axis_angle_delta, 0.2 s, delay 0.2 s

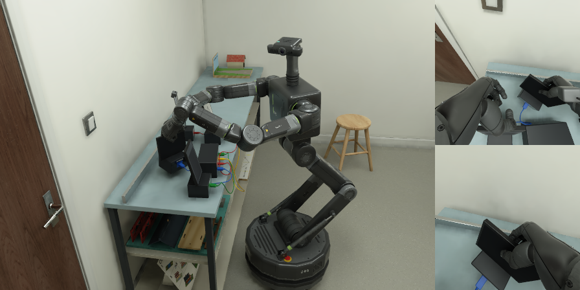R 646 -70 197, 16 21 -96, 73 -68 -2, 5, tips 17 40 123, 19 61 125, 3 58 125, -12 55 121, -27 54 108. L 634 105 306, -33 -55 -77, -93 7 36, 14, tips 17 -27 107, 17 -67 108, 6 -44 74, -10 -40 66, -21 -39 59. Base. Camera 782 1662 1078, -19 -86 -47, -97 24 -5

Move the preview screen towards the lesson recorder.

right position: -3.2 -0.1 0.2; rotation: 0.01 0.06 1.00 5.1; gripper: 0.0; thumb: 0.5 4.1 -2.7; index: 0.0 -2.5 -1.1; middle: 0.2 -1.3 -0.7; ring: 0.1 -0.4 -0.2; little: 0.0 0.0 0.1
left position: -0.1 0.0 0.0; gripper: 1.4; thumb: 0.0 0.0 0.0; index: 0.0 -0.1 0.0; middle: 0.0 0.0 0.1; ring: 0.0 0.0 0.0; little: 0.0 0.0 -0.1
base: 0.0 0.0 0.0
